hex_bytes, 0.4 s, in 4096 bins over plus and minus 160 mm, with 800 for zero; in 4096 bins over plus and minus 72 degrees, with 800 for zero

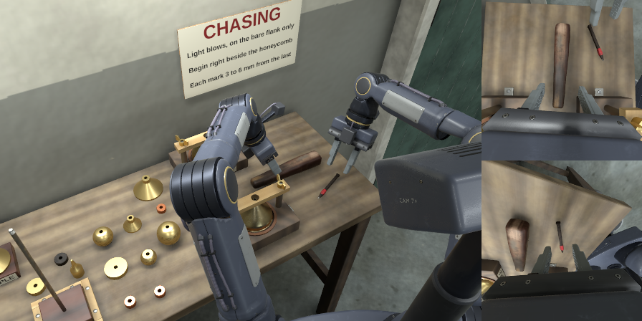R 271 802 770, -26 91 -32, 78 0 -63, 40. L 83 785 766, 38 91 19, 44 0 -90, 64. Base. Camera 869, 1 72 70, 100 -1 0

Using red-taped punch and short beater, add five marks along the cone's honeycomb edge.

80B7D3A667F87FF7F2A387FC7C6A9A80E80E7E56B7800800800
